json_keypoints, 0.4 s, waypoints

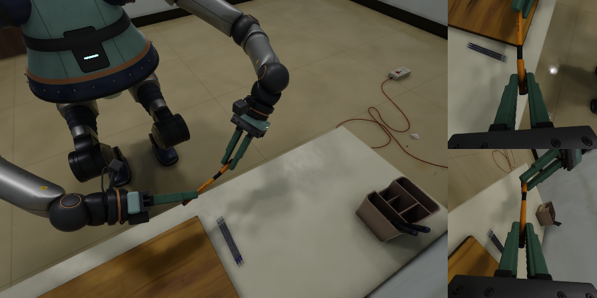R 552 80 142, 12 92 -37, 52 26 81, 9. L 511 204 136, 15 -58 -80, -92 -37 9, 14. Camera 824 25 627, -56 30 -77, 48 87 -2
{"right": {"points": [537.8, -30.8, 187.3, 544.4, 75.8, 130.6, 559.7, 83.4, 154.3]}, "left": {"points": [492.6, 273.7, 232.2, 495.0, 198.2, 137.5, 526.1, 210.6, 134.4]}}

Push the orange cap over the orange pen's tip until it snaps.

{"right": {"points": [537.1, -29.6, 187.3, 545.7, 78.4, 134.8, 556.2, 83.6, 151.0]}, "left": {"points": [498.9, 275.3, 231.6, 507.6, 202.1, 136.3, 526.5, 209.6, 134.5]}}
